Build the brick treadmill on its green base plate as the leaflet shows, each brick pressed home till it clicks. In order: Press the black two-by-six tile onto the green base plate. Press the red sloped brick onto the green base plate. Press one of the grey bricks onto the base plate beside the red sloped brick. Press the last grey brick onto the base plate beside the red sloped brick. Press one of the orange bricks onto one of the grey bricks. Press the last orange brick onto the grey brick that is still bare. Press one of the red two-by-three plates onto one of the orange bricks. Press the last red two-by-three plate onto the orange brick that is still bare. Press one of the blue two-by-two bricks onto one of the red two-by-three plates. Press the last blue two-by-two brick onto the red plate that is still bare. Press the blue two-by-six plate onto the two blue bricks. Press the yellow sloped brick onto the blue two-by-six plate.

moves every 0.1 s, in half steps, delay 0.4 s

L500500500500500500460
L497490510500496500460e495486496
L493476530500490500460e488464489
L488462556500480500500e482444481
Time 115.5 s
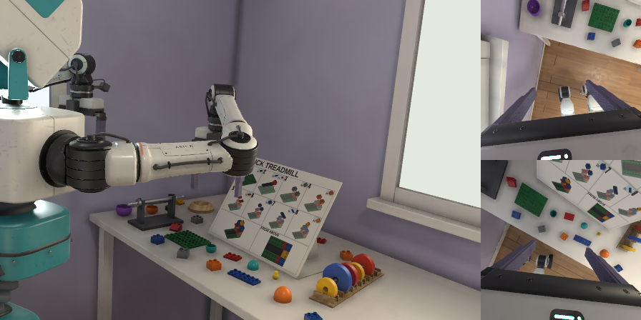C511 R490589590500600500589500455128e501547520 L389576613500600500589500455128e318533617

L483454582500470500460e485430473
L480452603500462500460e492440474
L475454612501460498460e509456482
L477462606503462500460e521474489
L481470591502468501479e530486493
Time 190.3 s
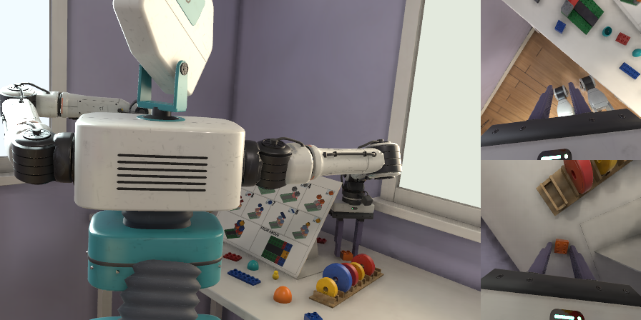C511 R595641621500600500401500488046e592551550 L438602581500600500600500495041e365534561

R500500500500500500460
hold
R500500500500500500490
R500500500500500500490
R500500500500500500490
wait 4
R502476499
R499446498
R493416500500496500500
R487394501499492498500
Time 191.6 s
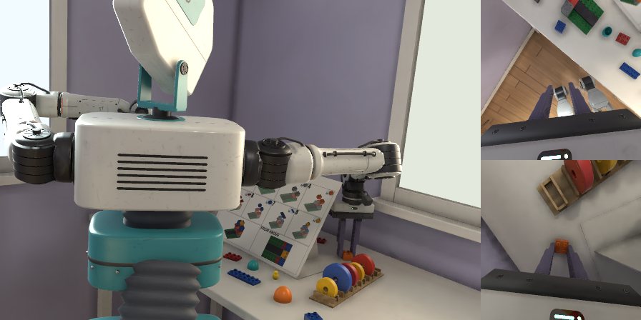C511 R595641621500600500401500488031e592551550 L438602581500600500600500495041e365534561

R476382502497490499500
R470378504498490501500
R466376506498490501500
R464374505498490501500
R459374505497488499500e482460533
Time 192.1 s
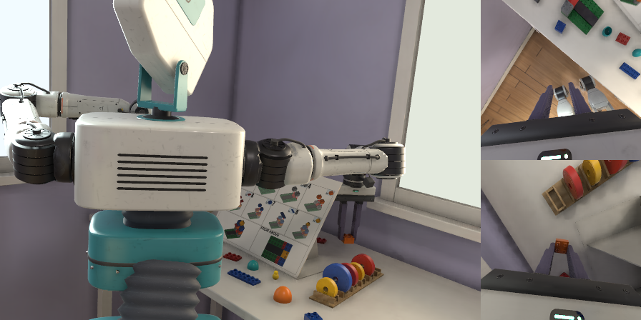C511 R593624622501600501401501485031e593549546 L438602581500600500600500495041e365534561

R455378505497488499500e478452534
R441388509500490500500e474450536
R424402512500490500500
R402432515498488501500
R385464518498488501500
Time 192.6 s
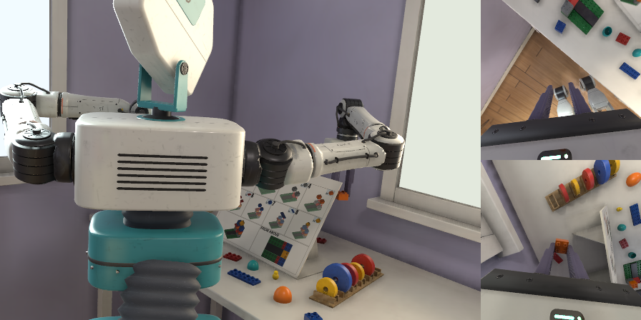C511 R583587623500600500403500474031e590540552 L438602581500600500600500495041e365534561

R377500518500490500500
R377528518500490500500
R381548518501490502500e468490537
R385560518499490503500
R387564517499488503500
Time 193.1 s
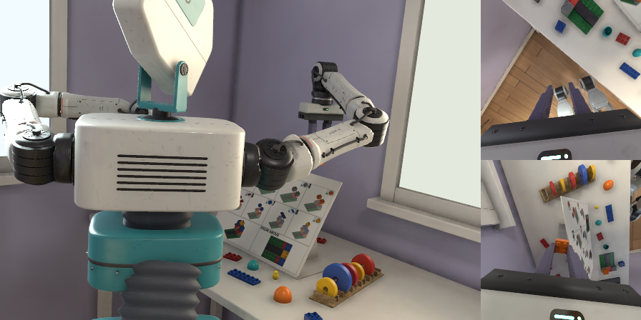C511 R561568626500600500406500465031e582531561 L438602581500600500600500495041e365534561

R390568517501488502500
R390568517502490503500
R390568517502490503500
R388568518501490502500e433506548
R388568518501490502500
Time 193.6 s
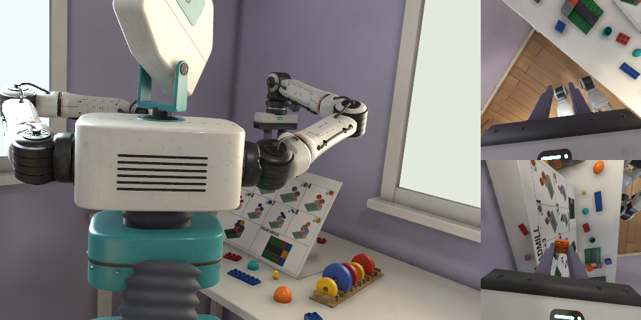C511 R525582631501600499411501454031e569529575 L438602581500600500600500495041e365534561

R388568518503488501500
R390568517503488501500
R389568520501490502500
R389568520502490503500
R391566519504490502500
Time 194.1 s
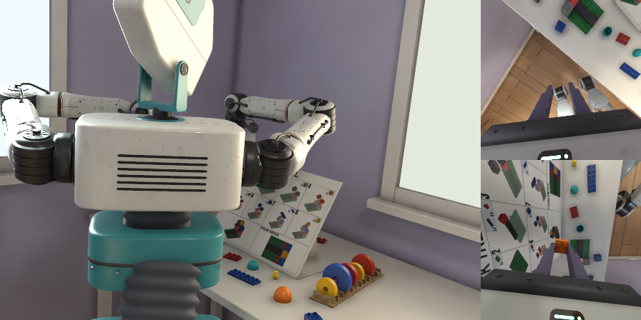C511 R498598634501600499415500447031e554531586 L437602581500600500600500495041e365534561

R395564519503490501500
R415564517503490501500
R440562512
R470554508
R491542505501498502500
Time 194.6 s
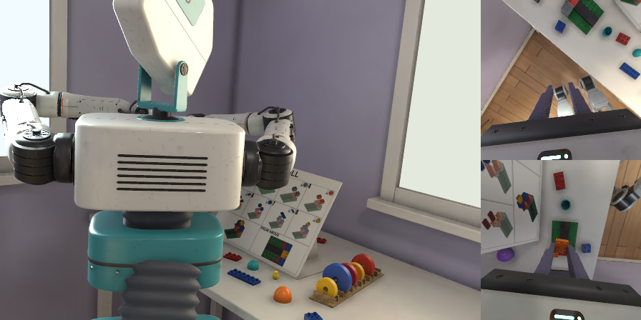C511 R465618639501600499422500438031e522543596 L438602581500600500600500495041e365534561

R500524504501498502500
hold
hold
R500500500
hold
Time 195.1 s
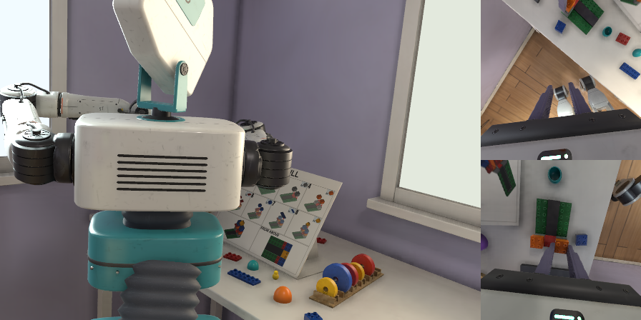C511 R453632640500600500424500435031e512550596 L438602581500600500600500495041e365534561

R500504500
R498506501500498500500
R498508501
R500506500
R500504500
R501504502
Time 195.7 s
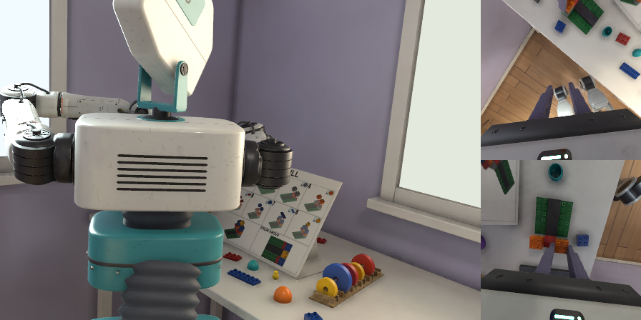C511 R454633641500600500425500434031e512551596 L438602581500600500600500495041e365534561

R501512502
R500520500
R500522500
R500514500
R502508499
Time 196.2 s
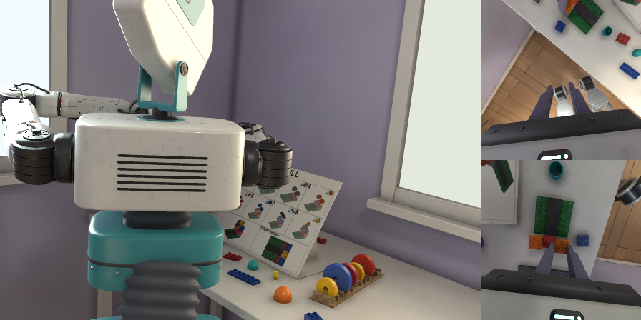C511 R453634641500600500425500434031e512552596 L438602581500600500600500495041e365534561

R502502499
hold
hold
R500502500500500500515
R500502500500500500510
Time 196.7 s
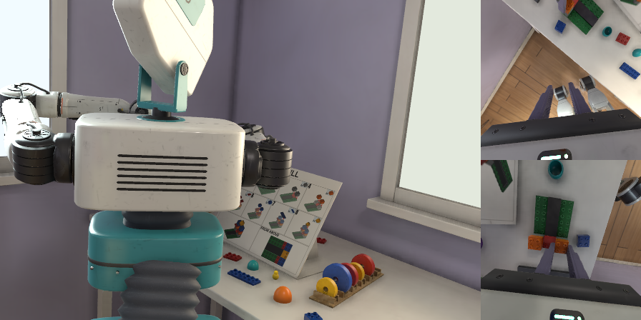C511 R453635641500600500425500434031e512552596 L437602581500600500600500495041e365534561

hold
hold
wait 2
R501494502
R501476502
R507456496500500500506
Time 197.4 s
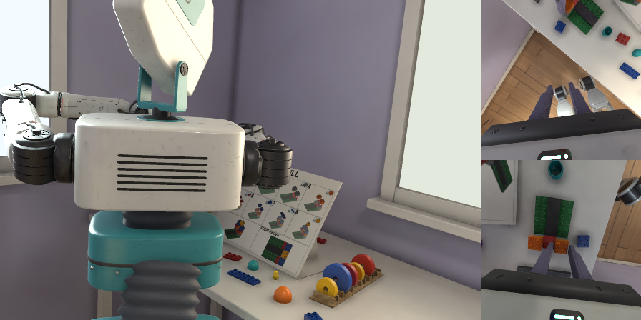C511 R453635641500600500425500434041e512552596 L438602581500600500600500495041e365534561

R534450475500496500500
R565458453500490500500e591452498
R589476439500486500500e614462489
R601494427497484499500e624482479
R605504425497484499500e621488469
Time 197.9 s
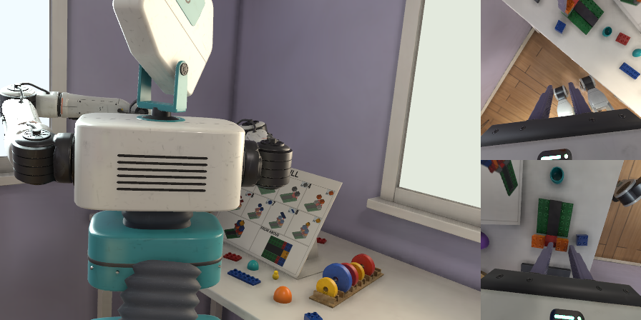C511 R456628639500600500426500433042e518547596 L437602581500600500600500495041e365534561

R605506425497484499500
R605506425497484499500
R600506428497484499500
R587510438497486499500
R570518450497490499500
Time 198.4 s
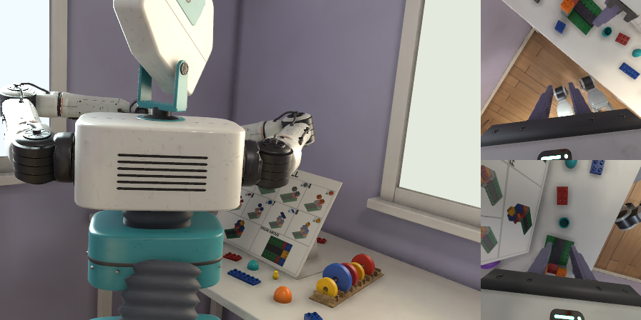C511 R483625621500600501436501423047e550540590 L438602581500600500600500495041e365534561

R543526470
R518530487
R505522497
R502508499499500498500
hold
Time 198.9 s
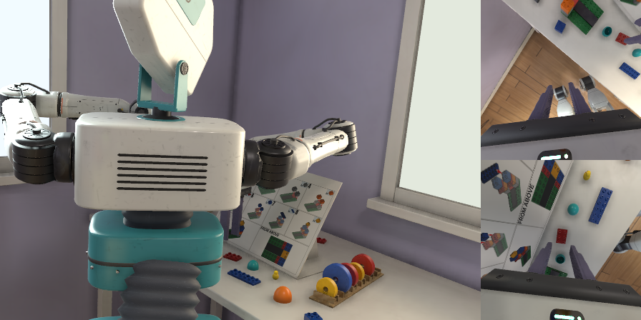C511 R504629606499600501445500417047e571543577 L438602581500600500600500495041e365534561

hold
R498526501
R498550501
R500554500e493512508
R502542499
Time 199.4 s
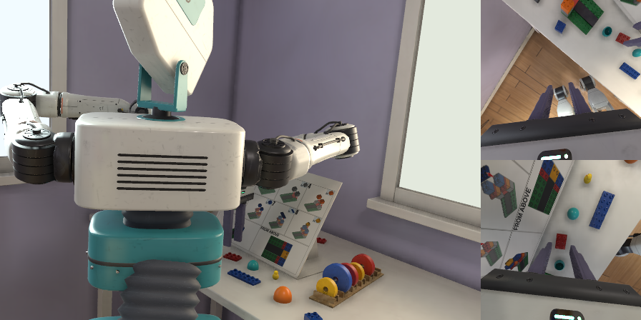C511 R505631606500600500445500417047e571544577 L438602581500600500600500495041e365534561

R500524500
R500510500
hold
hold
R500500500500500500460
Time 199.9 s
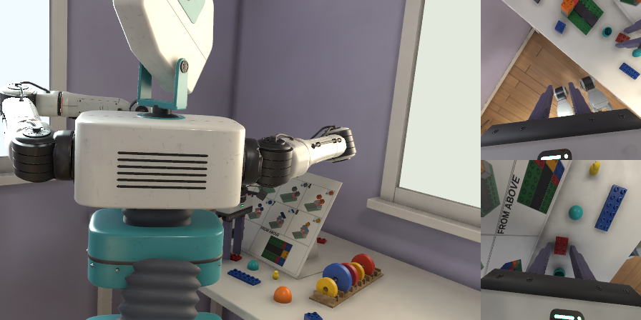C511 R505642606500600500445500417047e569547579 L438602581500600500600500495041e365533561

R500500500500500500460
R500500500500500500460
hold
R500500500500500500466
hold
hold
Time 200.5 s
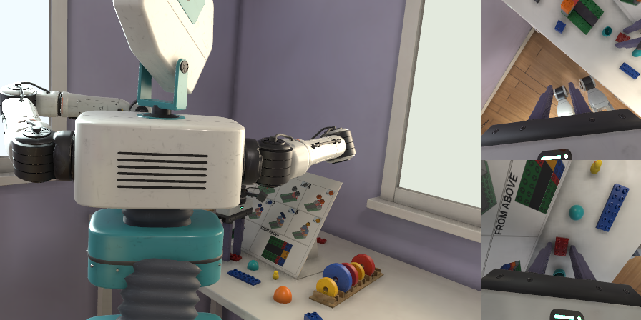C511 R505643606500600500445500417035e569548579 L438602581500600500600500495041e365533561

hold
R500476500
R497448502500502500500
R477426516500506500500
R452420533500510500500
R423440554499514498500
R401468569499516498500e401484560
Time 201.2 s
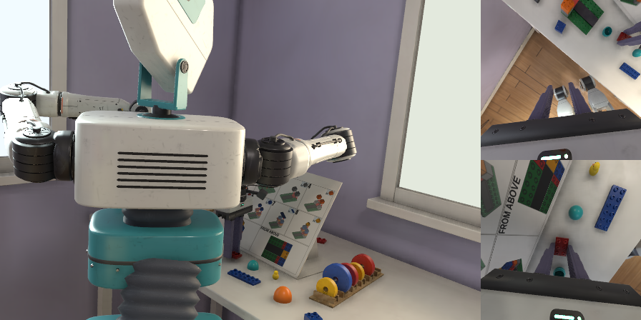C511 R504639606500600500444500417031e570547579 L438602581500600500600500495041e365533561

R391486575500516500500e385492557
R389492576503516501500e381496546
R391492575503516501500
R394494573504514502500
R412506563504512502500
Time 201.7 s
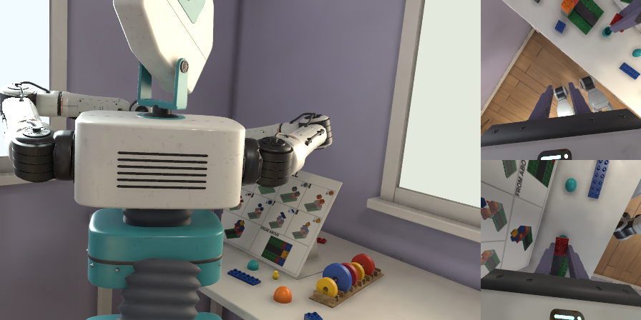C511 R482624621501600499434500425031e549540591 L437602581500600500600500495041e365533562

R433520548503508501500
R463532528503504501500
R488536511
R503524505
hold
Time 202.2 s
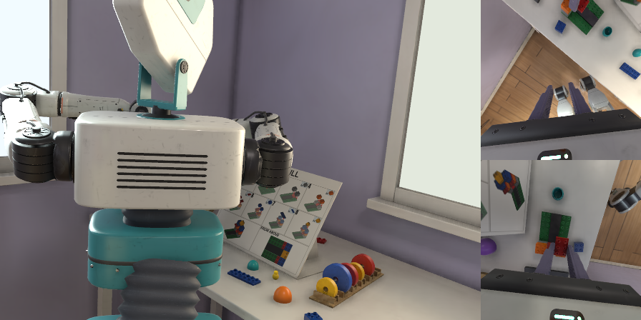C511 R457625637500600498425499434031e517545596 L437602581500600500600500495041e365533561

hold
hold
R500504500
R498508501
R497510499
hold
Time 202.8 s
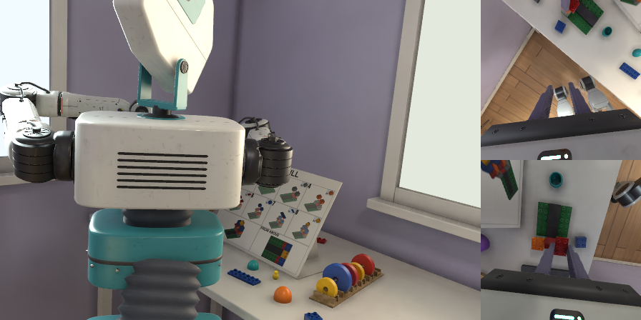C511 R455629639500600500425500434031e515548596 L438602581500600500600500495041e365533561

R500504500
R500506500
R500514500
R500522500
hold
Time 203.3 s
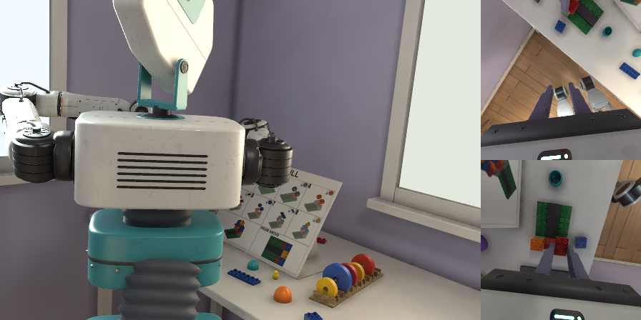C511 R455631639500600500425500434031e515548596 L438602581500600500600500495041e365533561

hold
R501510502
R501504502
R500502500
hold
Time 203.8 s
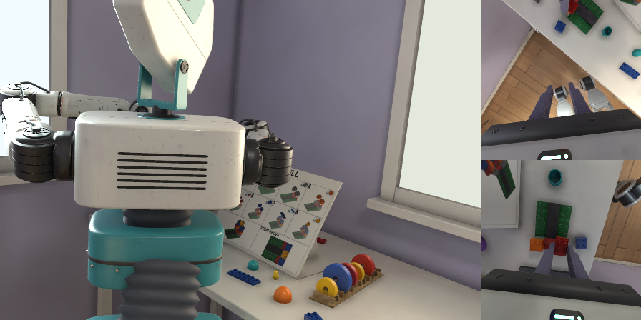C511 R455632639500600500425500434031e515549596 L438602581500600500600500495041e365533561

hold
R500502500500500500514
R500502500500500500510
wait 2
R503488498500502500500 L504500500500492500506
R509464495500504500500 L511500503500480500500
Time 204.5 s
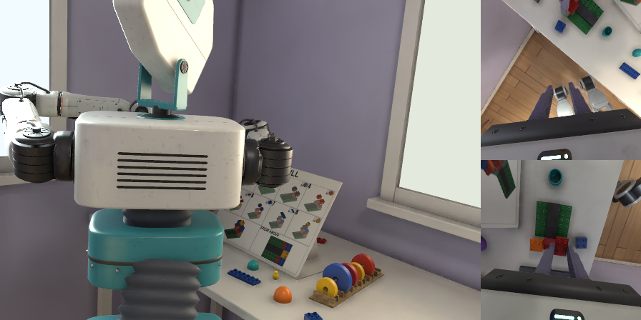C511 R455632639500600500425500434031e515549596 L438602581500600500600500495041e365533561

R529448483500510500505 L516498504500460500500
R564448463500520500500 L519498505500438500500
R591456445500526500500 L522498506500424500500
R605462437498530501500 L523498508500416500500
R608466435497532499500 L520498507500412500500e521480504
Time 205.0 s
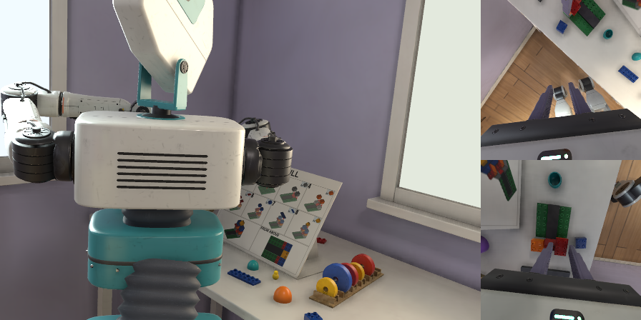C511 R456627638500600500423500436041e520545596 L439602581500600500600500506047e367532562

R609470432497532499500 L520498507502412499500e522474501
R609470432497532499500 L520498507502412499500
R608470435497530499500 L520500507500412500500
R599472440496528498500 L523498508500412500500
R585476446496524498500e574496436 L521498509502412499500
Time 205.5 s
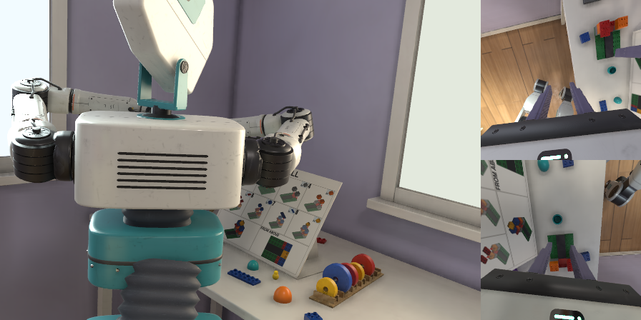C511 R479617625499600501411500455046e546537591 L444601583499600499574501567047e372529564

R567482459497518499500 L520498507502414499500
R548486472499512498500 L520498507500414500500
R529492483 L518498508500422500500
R512498493 L515500505502434499500
L515500505502450499500e517486497
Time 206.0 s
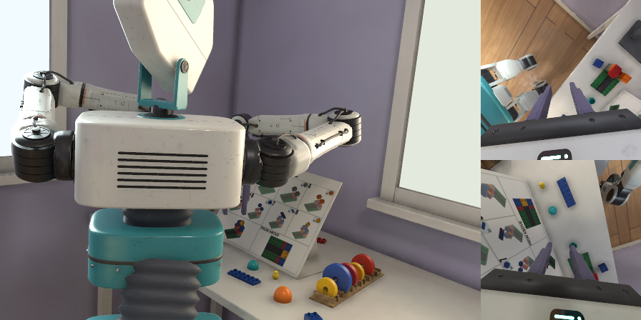C511 R506609608499600501402500480046e573535574 L450601585499600500499500600047e378524565

L517498506499472498500e521490500
L516498504500488500500
L508500502500496500500
hold
R500500500
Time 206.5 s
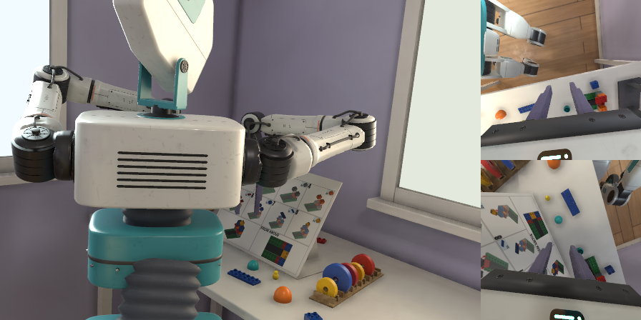C511 R513607604500600500401500486046e579536567 L455601587500600500437499578047e384520565

hold
B500500504
B500500514
B500500529
L498500501 B500500543
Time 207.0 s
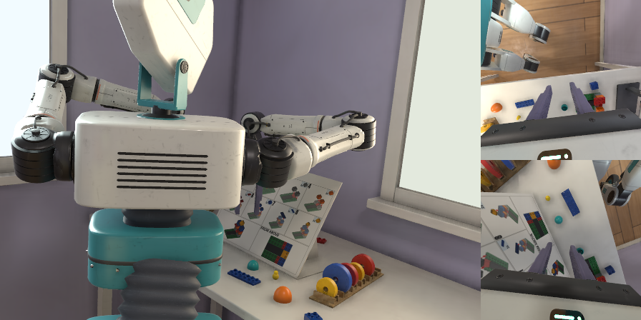C511 R513607604500600500401500486046e579536568 L457601587500600500433500574047e386520565

R498500501 B500500555
R498500501 L498500501 B500500563
R497500499 L497500499500498500500 B500500569
R497500499 B500500571
B500500570
